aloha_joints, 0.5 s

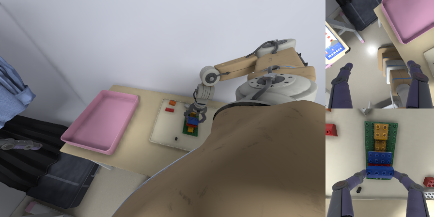R joints 59 86 -90 126 -65 -19 -85, 196 -447 823, -1 0 -100, -86 -51 1, 57, tips 0 -36 146, 0 37 146. L joints 125 20 -108 94 -83 32 -109, 400 194 1090, 0 0 -100, 0 -100 0, 126, tips 0 75 146, 0 -74 147. Torso joints 527. Base. Head -45 51. Camera 73 -56 1390, 44 -44 -78, -71 -71 0
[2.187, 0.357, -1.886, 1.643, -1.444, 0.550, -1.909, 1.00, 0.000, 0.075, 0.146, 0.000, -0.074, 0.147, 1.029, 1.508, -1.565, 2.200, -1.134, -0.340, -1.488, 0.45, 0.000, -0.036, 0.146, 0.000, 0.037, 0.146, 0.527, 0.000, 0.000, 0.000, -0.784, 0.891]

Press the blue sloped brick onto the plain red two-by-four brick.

[2.186, 0.356, -1.887, 1.642, -1.444, 0.550, -1.910, 1.00, 0.000, 0.075, 0.146, 0.000, -0.074, 0.147, 1.014, 1.499, -1.573, 2.181, -1.107, -0.350, -1.501, 0.33, 0.000, -0.005, 0.136, 0.000, -0.010, 0.128, 0.527, 0.000, 0.000, 0.000, -0.784, 0.890]
